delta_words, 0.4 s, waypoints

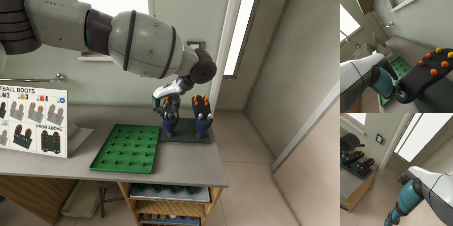R 449 45 202, 0 100 0, 5 0 100, 119, tips 21 -14 152, 30 130 154, 6 130 155. L -18 342 466, -2 100 1, 97 2 -23, 9, tips 20 -38 153, 23 -80 155, 9 -54 93. Base. Head 3 36. Camera 514, 0 59 81, 100 0 0

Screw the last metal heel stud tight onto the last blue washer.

R right 0t500500500i500500500 L near 1 ccw 6 close 1t502502501i501507500m500500500 B500500500
